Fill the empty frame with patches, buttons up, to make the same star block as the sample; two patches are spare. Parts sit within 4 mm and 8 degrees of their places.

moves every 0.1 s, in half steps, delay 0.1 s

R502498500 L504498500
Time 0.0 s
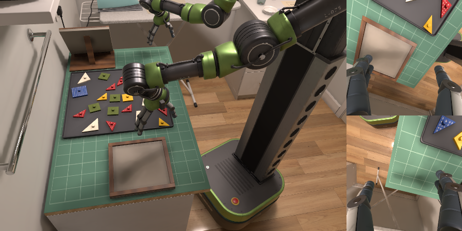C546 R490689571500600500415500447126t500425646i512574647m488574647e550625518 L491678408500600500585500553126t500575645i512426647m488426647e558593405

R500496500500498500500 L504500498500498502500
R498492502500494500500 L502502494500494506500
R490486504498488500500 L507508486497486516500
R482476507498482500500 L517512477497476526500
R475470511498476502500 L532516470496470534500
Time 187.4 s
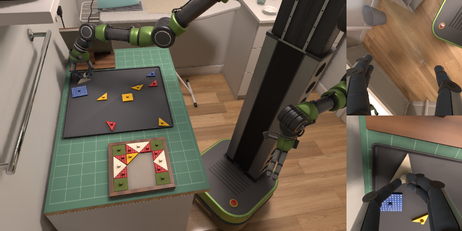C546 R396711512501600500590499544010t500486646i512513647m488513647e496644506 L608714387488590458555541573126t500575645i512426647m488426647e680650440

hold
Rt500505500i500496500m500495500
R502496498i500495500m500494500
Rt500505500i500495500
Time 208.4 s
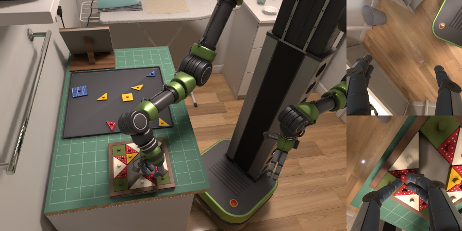C546 R489708375500600500418500557009t500486645i512513647m488513647e527652454 L608714387488590458555541573126t500575645i512426647m488426647e680650440

R497458524500504500500
R490458551500510500500
R484462582500514500500
R477470620500522500500
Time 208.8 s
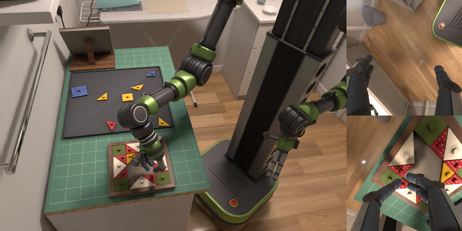C546 R488702379500600500419500559009t500486645i512513647m488513647e528655458 L608715387488590458555541573126t500575645i512426647m488426647e680650440

R473480650500528500500
R469490669500534500500
R470496677502536500500
R467498679502540500500
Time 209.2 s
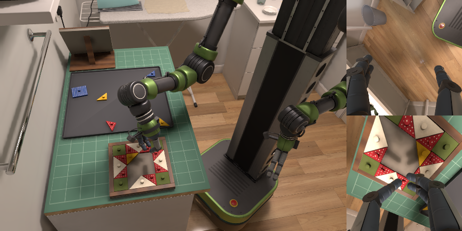C546 R484699402500600499429501571009t500486645i512513647m488513647e534663474 L608714387488590458555541573126t500575645i512426647m488426647e680650440

R467500681502544498500
R467500681502548498500
R469500683502550500500
R467500681502552500500
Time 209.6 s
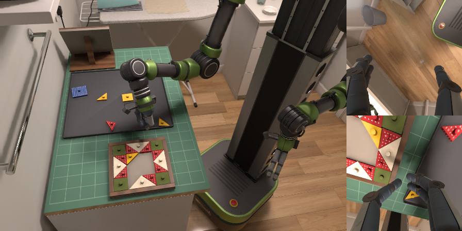C546 R478699430500600499448501585010t500486645i512513647m488513647e542667488 L608714387488590458555541573126t500575645i512426647m488426647e680650440

R467500681502554500500
R467508681502558500500
R467518681502558500500
R468530677502560500500
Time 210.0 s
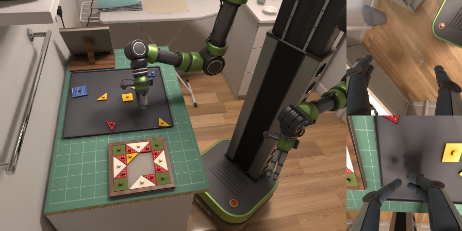C546 R473699459500600499475501597010t500486645i512513647m488513647e550668495 L608714387488590458555542573126t500575645i512426647m488426647e680650440

R469534669502558500500
R472534654502552500500
R474530635502546500500
R479526608502536500500
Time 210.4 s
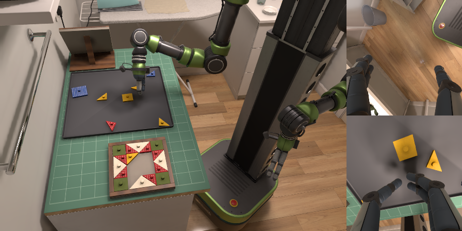C546 R468704485500600499506501600010t500486645i512513647m488513647e552669497 L608714387488590458555542573126t500575645i512426647m488426647e680650440

R484522582504528501500
R489518555504518501500
R494512533502512500500
hold
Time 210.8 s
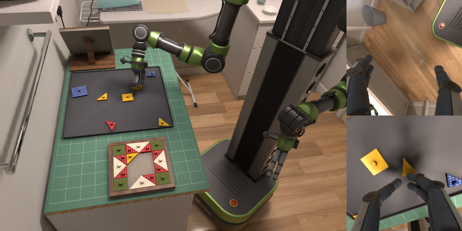C546 R465708498500600500521500598010t500486645i512513647m488513647e552669498 L608714387488590458555542573126t500575645i512426647m488426647e680650440

hold
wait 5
R500498498
hold
hold
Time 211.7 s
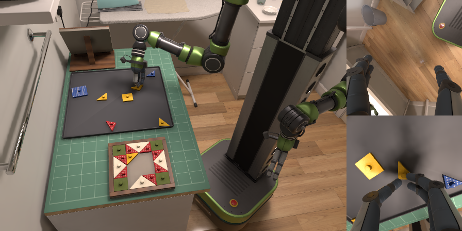C546 R465708499500600500523500597010t500486645i512513647m488513647e552669498 L608714387488590458555542573126t500575645i512426647m488426647e680650440

hold
R502508500
R504514499
R504518499
R504514499
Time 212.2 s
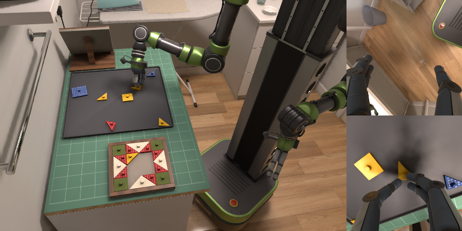C546 R465710499500600500523500597010t500486645i512513647m488513647e552669498 L608714387488590458555542573126t500575645i512426647m488426647e680650440

R502510500
hold
hold
Rt500504500i500496500m500495500
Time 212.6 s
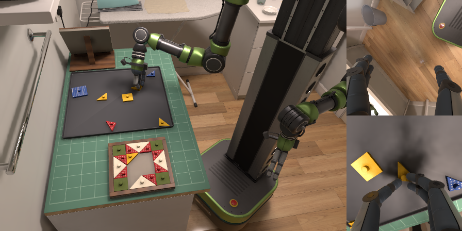C546 R465711499500600500522500597010t500486645i512513647m488513647e552669498 L608714387488590458555542573126t500575645i512426647m488426647e680650440

Ri500495500
Rt500505500i500495500m500495500
Rt500505500i500494500m500494500
Rt500505500i500499500
